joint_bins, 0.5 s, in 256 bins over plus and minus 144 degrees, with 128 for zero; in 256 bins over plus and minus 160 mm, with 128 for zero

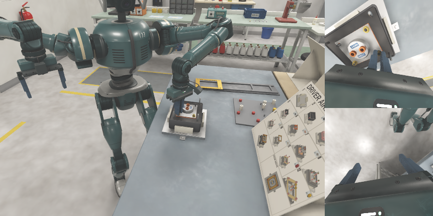R joints 41 115 -20 132 -60 94 -161, 250 -379 235, 0 0 -100, -18 98 0, 110. L joints 109 31 -114 110 -79 72 85, 413 101 90, 0 -1 -100, 20 -98 1, 10. Torso joints 381. Base. Camera 1041 -309 604, -74 38 -56, 46 89 1

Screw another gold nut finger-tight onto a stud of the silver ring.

128 128 128 128 128 128 128 255 125 129 131 128 126 130 73 0 128 128 128 128
